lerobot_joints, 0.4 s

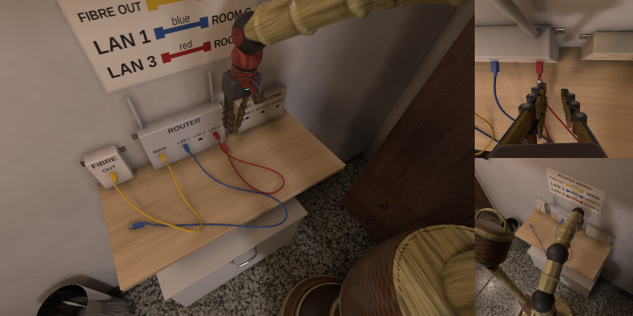R joints -34 9 55 57 6 50 7, 581 397 135, 8 15 -99, 40 -91 -10, 25. Torso joints 326. Camera 56 468 624, 62 -9 -78, -17 -99 -1
{"j1.pos": -33.9, "j2.pos": 9.0, "j3.pos": 54.8, "j4.pos": 57.2, "j5.pos": 5.8, "j6.pos": 50.1, "j7.pos": 7.2, "grip.pos": 19, "t1.pos": 326.1}

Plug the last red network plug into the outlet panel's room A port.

{"j1.pos": -23.8, "j2.pos": 7.0, "j3.pos": 58.3, "j4.pos": 59.0, "j5.pos": 30.4, "j6.pos": 53.6, "j7.pos": -18.6, "grip.pos": 19, "t1.pos": 326.0}
